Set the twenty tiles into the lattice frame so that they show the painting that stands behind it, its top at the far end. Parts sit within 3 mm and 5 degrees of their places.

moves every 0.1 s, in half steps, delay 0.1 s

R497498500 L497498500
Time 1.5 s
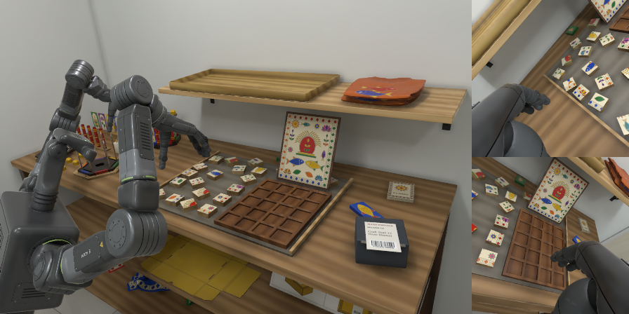C524 R458597466500600500580500560096t515488623i521606624m504606625r487607622l472604602e441608401 L395598552500600500420500440096t515512623i521394624m504394625r487393622l472396602e328599577

R494490498 L494490498
R491472496501500498500e494478498 L492472494501500498500e496480495
R489452492502500497500e491460496 L489452492502500497500e493460493
R487436493e493448500 L489438492e494450491
R492436497e496448509 L492436497e503452490
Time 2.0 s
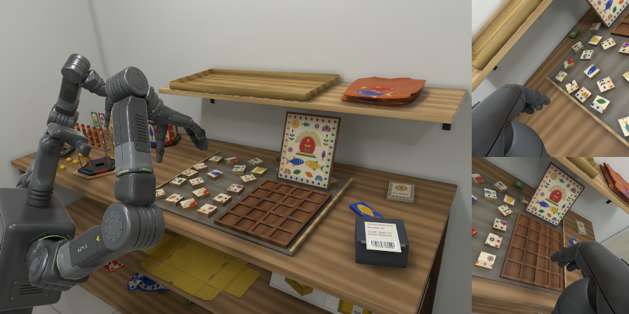C524 R457590465501600501580499560096t515488623i521606624m504606625r487607622l472604602e440604400 L393591551501600501420502440096t515512623i521394624m504394625r487393622l472396602e327595575

R499448502e497454508 L499450502e503458492
R502458504e496458505 L502458504e501462496
R503456502e496458502 L502458504e499462494
R502456501e495458504 L500456503e500462493
R500462503e495462504 L500462503500500500500e502468494
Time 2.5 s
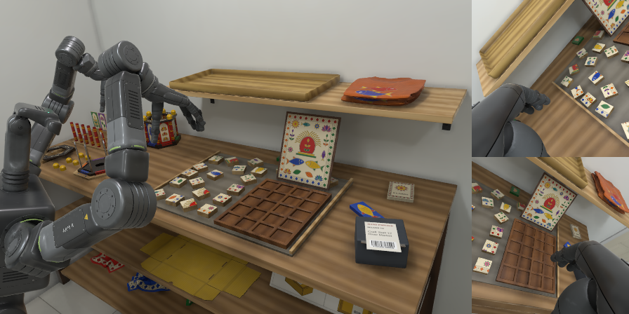C524 R457577465501600501580499560096t515488623i521606624m504606625r487607622l472604602e438591401 L393578551501600501420501440096t515512623i521394624m504394625r487393622l472396602e327583573

R504472505499500502500e499470504 L505472504499500502500e502474497
R505486506e502478501 L507486507e499480502
R505498506 L505498506
hold
hold
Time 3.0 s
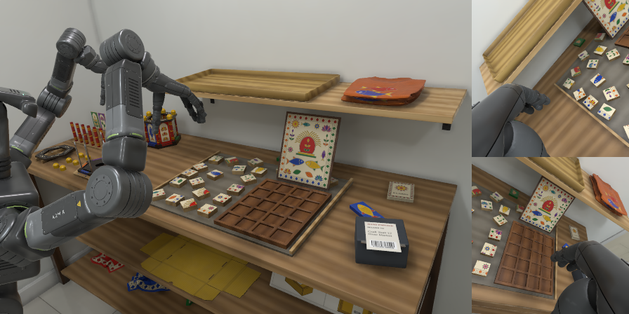C524 R458574466500600500580500560096t515488623i521606624m504606625r487607622l472604602e438585401 L395574552500600500420500440096t515512623i521394624m504394625r487393622l472396602e326577572

hold
hold
hold
Lr500502500
Li501500500m501500500r500520501l501508504
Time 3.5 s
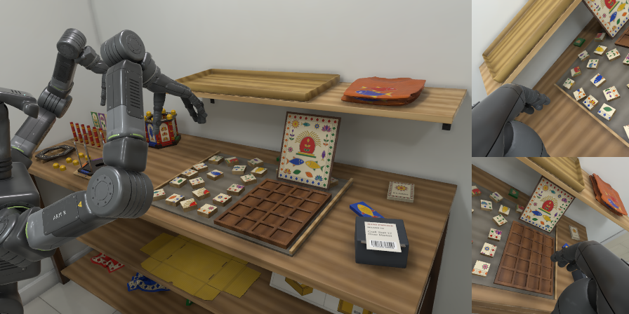C524 R458573466500600500580500560096t515488623i521606624m504606625r487607622l472604602e438585401 L395574552500600500420500440096t515512623i521394624m504394625r487393622l472396602e327577573

Li502500500m502500500r501552487l503537506
Lr502562458l507561486
L496498499i502500500r502543447l506554460
R496496499 Lr502515460l505527455
Lr501502486l501504473
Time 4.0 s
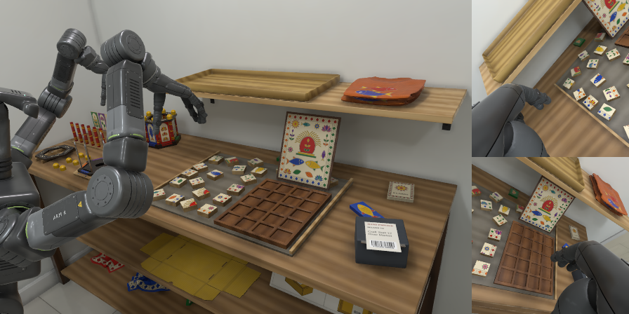C524 R458573466500600500580500560096t515488623i521606624m504606625r487607622l472604602e438585401 L395574552500600500420500440096t515512623i523395624m506394625r489460576l479461579e327577573

Lr500500498l500500491
Lr500500498 B501500499
Lr500499497l500500498 B505498493
B513494482
Ll500500498 B523488468
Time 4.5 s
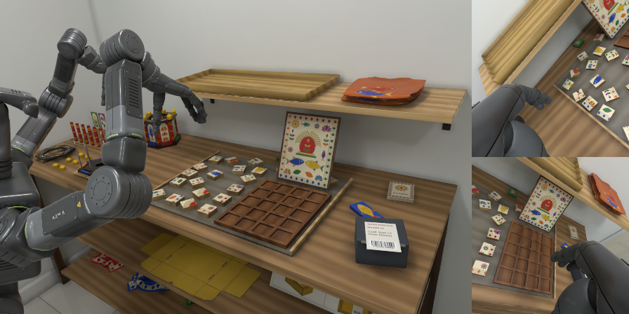C524 R459573464500600500581500558096t515488623i521606624m504606625r487607622l472604602e438585401 L397574551501600500419501441096t515512623i524395624m506394625r490460567l479461562e328577573

L508500498499500502500r500500499l500500498 B532483456
B540479446
B546476437
B551473430
R495496496500500500500 B554471425
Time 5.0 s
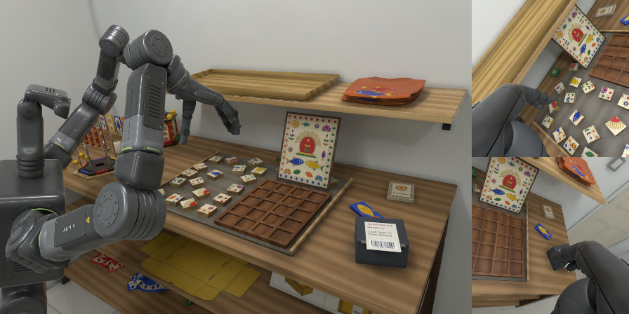C524 R482573439500600500591500542096t515488623i521606624m504606625r487607622l472604602e448585383 L438575537500600499409500458096t515512623i524395624m506394625r490460566l478461560e369577571

B554471425
R495496496 B554471424
B551472428
B548474433
B542478441
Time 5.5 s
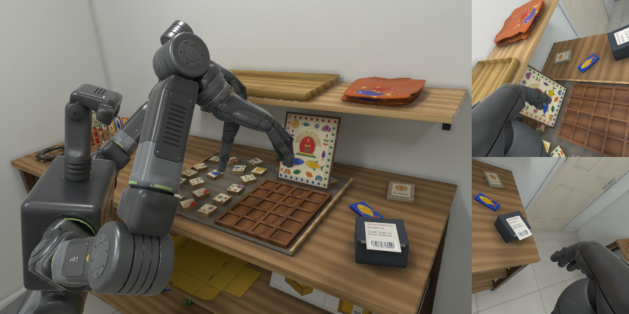C524 R505573396500600500599500515096t515488623i521606624m504606625r487607622l472604602e456585351 L490574502500600500401500485096t515512623i524395624m506394625r490460566l478461560e433577554

B536481449
B528486461
B519491474
L494498506 B509496487
hold
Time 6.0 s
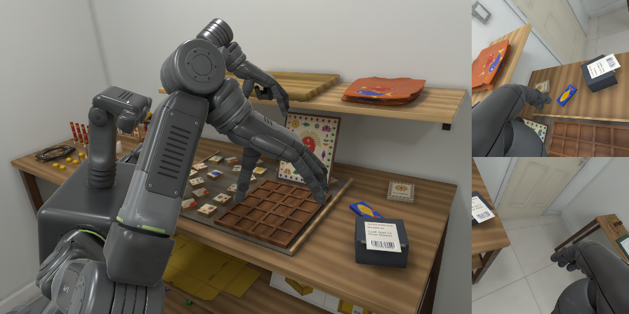C524 R512573370500600501600500500096t515488623i521606624m504606625r487607622l472604602e457585331 L513574477500600500400500500096t515512623i524395624m506394625r490460566l478461560e469577535

hold
hold
hold
hold
hold
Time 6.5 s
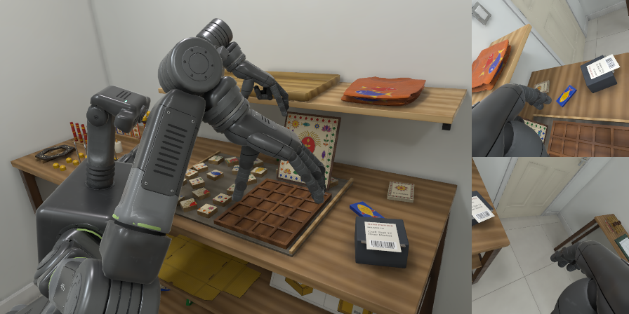C524 R511573370500600500600500500096t515488623i521606624m504606625r487607622l472604602e457585331 L512574477500600500400500500096t515512623i524395624m506394625r490460566l478461560e470577535

hold
hold
hold
hold
hold
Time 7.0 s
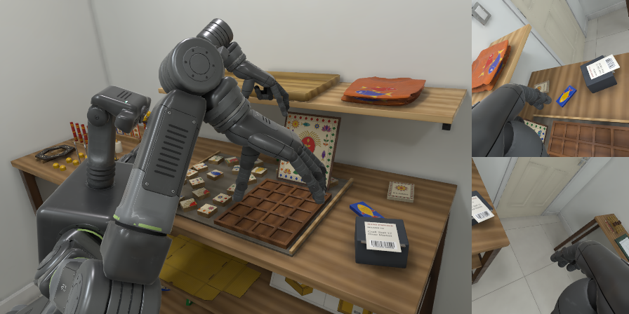C524 R511573370500600500600500500096t515488623i521606624m504606625r487607622l472604602e457585331 L512574477500600500400500500096t515512623i524395624m506394625r490460566l478461560e470577535

E509512
E528535
E549561
E558572
E548560
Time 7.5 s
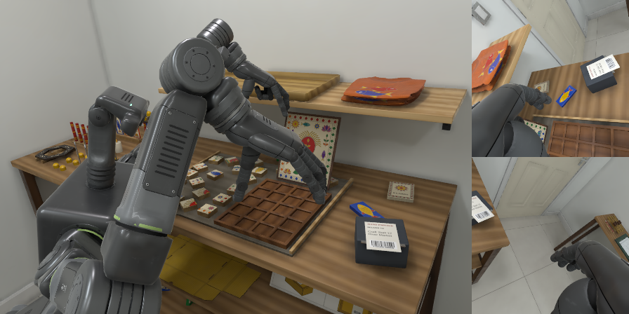C524 R511573370500600500600500500096t515488623i521606624m504606625r487607622l472604602e457585331 L512574477500600500400500500096t515512623i524395624m506394625r490460566l478461560e470577535

hold
hold
hold
hold
hold
hold
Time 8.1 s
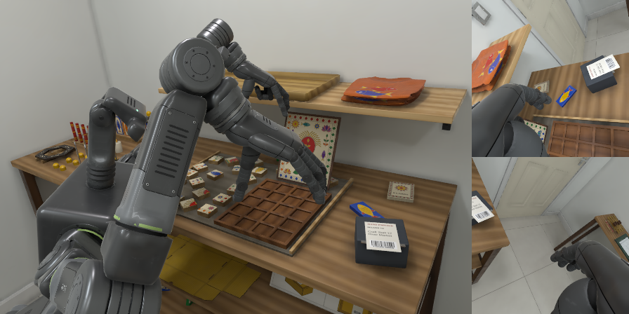C524 R511573370500600500600500500096t515488623i521606624m504606625r487607622l472604602e457585331 L512574477500600500400500500096t515512623i524395624m506394625r490460566l478461560e470577535

hold
L498516501t500495501i500509501m500506500e495504513
L498540501t500489501i500514501m500511500e490508526
L497574503t500489501i500514500m500512500e479512544
L497602503t500487500i500511500m500512500e474520556
L497622503t500488500i500511500m500512500e485538554
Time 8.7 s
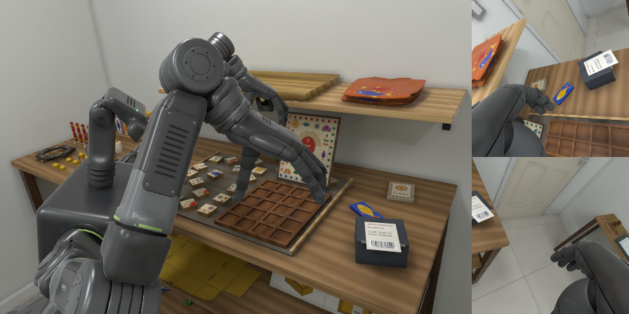C524 R511573370500600500600500500096t515488623i521606624m504606625r487607622l472604602e457585331 L512585477500600500400500500079t515501624i524410625m506405625r490460566l478461560e468578539

L498628510500502500500t500488500i500506500m500512500e496556550
L496612544500510500500t500494500i500505500m500505500e481572571
L494590585498520500500t499500500i500501500m501500500
L492576611498526500500t500496500i500504500m500502500r500500499l501500499
L493574616500528500500t500499500i500501500r499500500l501500500
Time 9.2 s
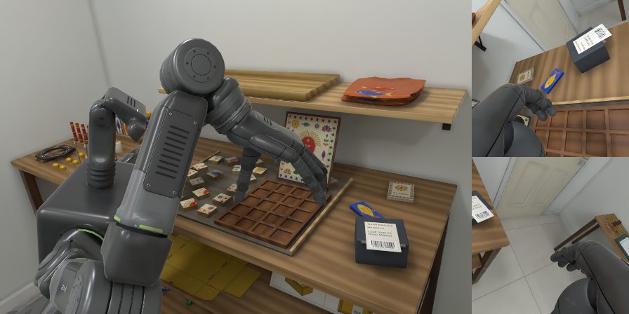C524 R512573370500600500600500500096t515488623i521606624m504606625r487607622l472604602e457585331 L512613488500600500400500509058t515490624i524418625m506416625r490460566l478461560e461592556

L493576614500528500500t500497500i500502500m500502500r499500500
L493576614500526500500t500499500i500499500m500501500r500500501
L493576614500526500500
L494576612500526500500
L494576612500528500500i500499500
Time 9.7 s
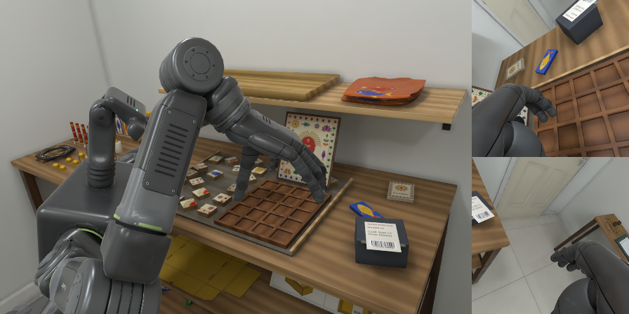C524 R511573371500600500600500500096t515488623i521606624m504606625r487607622l472604602e457585331 L510632517500600499405500532053t515487624i524419625m506419625r490460566l479461560e438612576

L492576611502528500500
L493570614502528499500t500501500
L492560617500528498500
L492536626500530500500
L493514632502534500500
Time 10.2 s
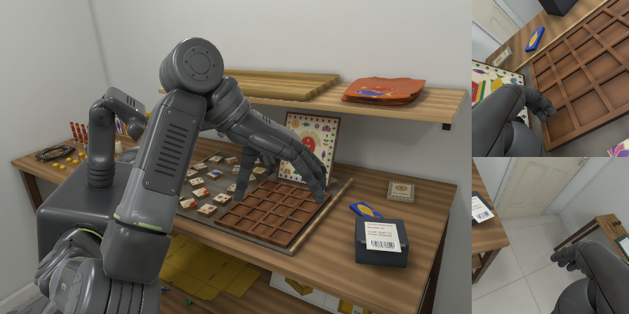C524 R511573371500600500600500500096t515488623i521606624m504606625r487607622l472604602e457585331 L509650546500600499415500553054t515488624i524419625m506419625r490460566l479461560e418619581

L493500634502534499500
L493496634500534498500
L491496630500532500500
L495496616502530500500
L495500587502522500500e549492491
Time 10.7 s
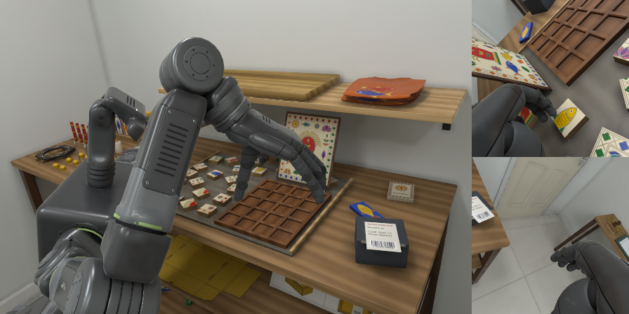C524 R511573371500600500600500500096t515488623i521606624m504606625r487607622l472604602e457585331 L507651579500600499434501575054t515488624i524419625m506419625r490460566l479461560e420619580

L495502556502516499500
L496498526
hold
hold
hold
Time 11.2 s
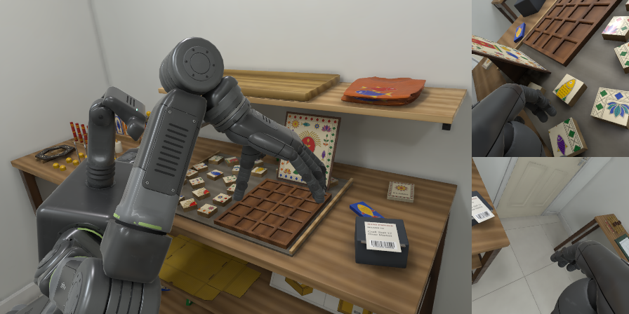C524 R511573371500600500600500500096t515488623i521606624m504606625r487607622l472604602e457585331 L507652590500600499441501581054t515488624i524419625m506419625r490460566l479461560e428618579

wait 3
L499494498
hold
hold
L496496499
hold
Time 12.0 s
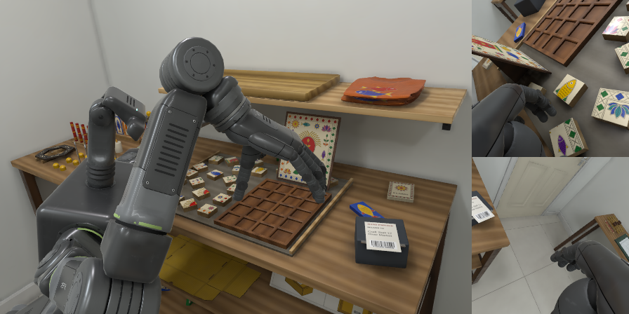C524 R511573371500600500600500500096t515488623i521606624m504606625r487607622l472604602e457585331 L507651590500600500441500581054t515488624i524419625m506419625r490460566l479461560e428618579

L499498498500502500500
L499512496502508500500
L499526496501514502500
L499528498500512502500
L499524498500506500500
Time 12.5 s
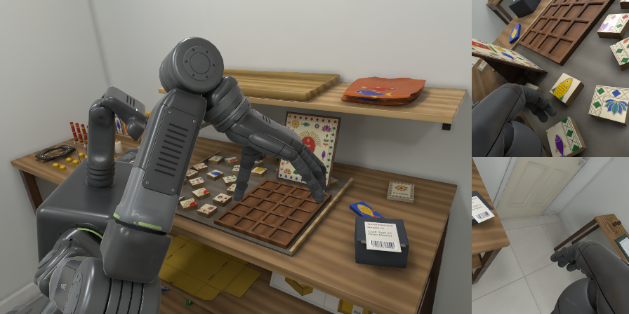C524 R511573371500600500600500500096t515488623i521606624m504606625r487607622l472604602e457585331 L507654590500600500445500583054t515488624i524419625m506419625r490460566l479461560e429618579

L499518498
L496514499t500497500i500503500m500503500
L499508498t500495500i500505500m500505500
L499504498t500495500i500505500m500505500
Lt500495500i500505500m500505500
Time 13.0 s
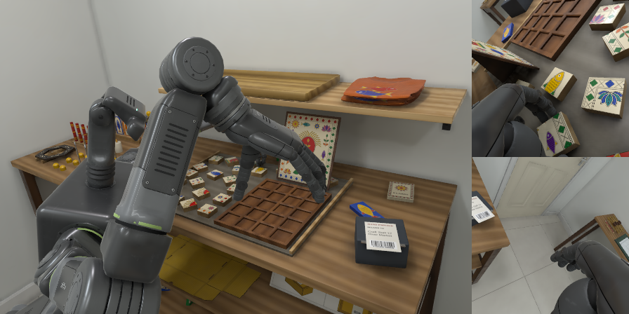C524 R511573371500600500600500500096t515488623i521606624m504606625r487607622l472604602e457585331 L507659590500600500447500585050t515486624i524421625m506421625r490460566l479461560e429619579

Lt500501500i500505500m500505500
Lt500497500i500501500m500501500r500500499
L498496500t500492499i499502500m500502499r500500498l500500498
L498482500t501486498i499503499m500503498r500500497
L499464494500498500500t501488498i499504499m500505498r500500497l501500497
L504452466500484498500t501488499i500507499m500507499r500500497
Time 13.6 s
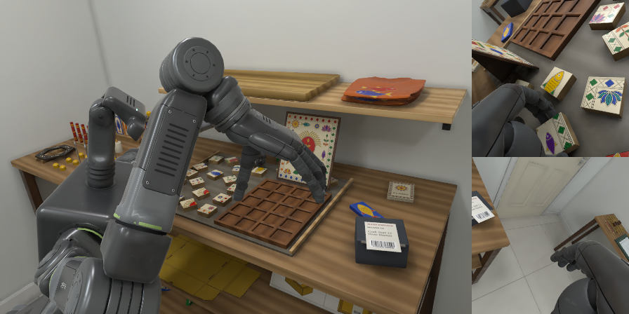C524 R511573371500600500600500500096t515488623i521606624m504606625r487607622l472604602e457585331 L507659590499600500447500585044t515483624i523424626m506424625r490460565l479461558e429619579

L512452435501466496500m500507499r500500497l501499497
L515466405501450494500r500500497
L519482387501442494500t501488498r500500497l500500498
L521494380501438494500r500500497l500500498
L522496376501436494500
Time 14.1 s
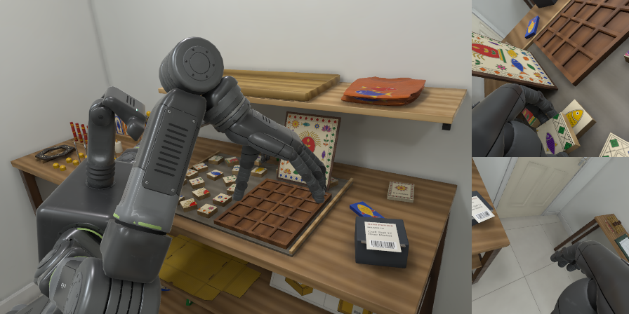C524 R511573371500600500600500500096t515488623i521606624m504606625r487607622l472604602e457585331 L510650573502600502424500565044t515483625i524425625m506425625r490460560l479460555e418619581

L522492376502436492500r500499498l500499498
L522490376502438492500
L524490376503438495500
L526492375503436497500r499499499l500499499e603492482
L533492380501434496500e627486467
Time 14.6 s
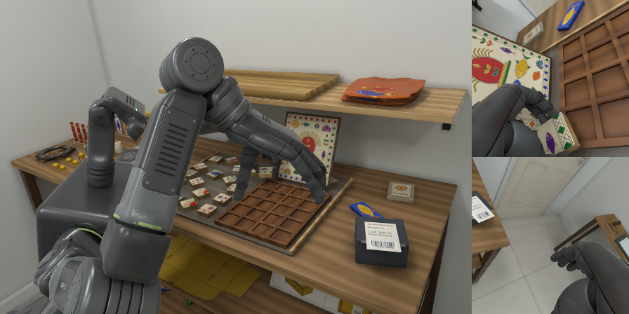C524 R511573371500600500600500500096t515488623i521606624m504606625r487607622l472604602e457585331 L516649543505600507401503517043t515483624i524425625m506425625r490459558l479460552e423619580

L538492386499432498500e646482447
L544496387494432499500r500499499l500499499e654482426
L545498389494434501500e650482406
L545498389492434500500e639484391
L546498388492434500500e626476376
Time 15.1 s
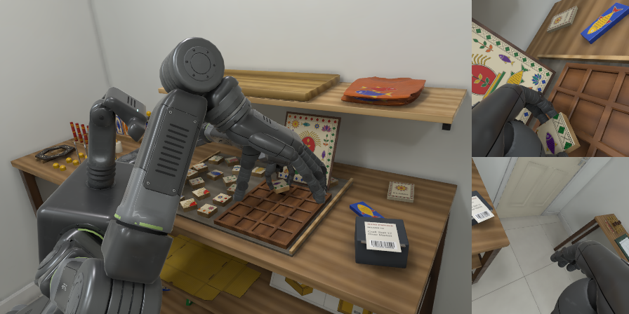C524 R512573371500600500600500500096t515488623i521606624m504606625r487607622l472604602e457585331 L526649514501600507408504461043t515483624i524425625m506425625r490458556l478458551e458615565

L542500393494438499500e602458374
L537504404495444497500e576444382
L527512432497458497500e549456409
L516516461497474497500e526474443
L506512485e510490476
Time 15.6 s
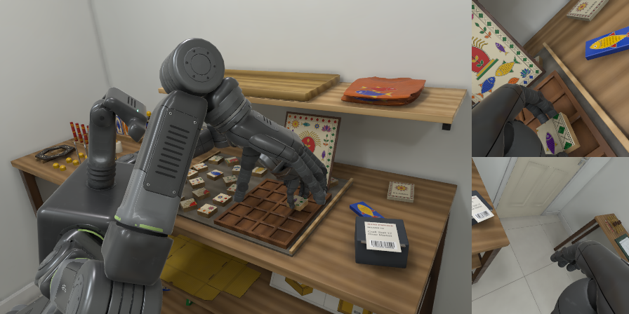C524 R512573370500600500600500500096t515488623i521606624m504606625r487607622l472604602e457585331 L536650489500600502438502421043t515483624i524425625m506425625r490458556l478458551e481605537

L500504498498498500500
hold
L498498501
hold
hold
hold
